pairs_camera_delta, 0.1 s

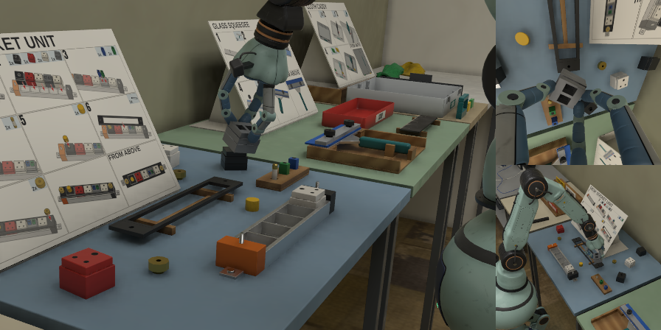R -12 -76 1115, -33 84 43, -47 -54 70, 32, tips 0 -46 146, 11 7 146, -11 7 146. Base. Camera 1145, 6 -96 -26

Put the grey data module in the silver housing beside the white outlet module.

position x=+24 y=+21 z=-56 rotation rx=-0.2 ry=-9.8 rz=-7.8 grip=-15 thumb thumb_x=+0 thumb_y=+9 thumb_z=-1 index index_x=-2 index_y=-5 index_z=-2 middle middle_x=+3 middle_y=-6 middle_z=-2 | base forward=+0 left=+0 turn_left=+0.0
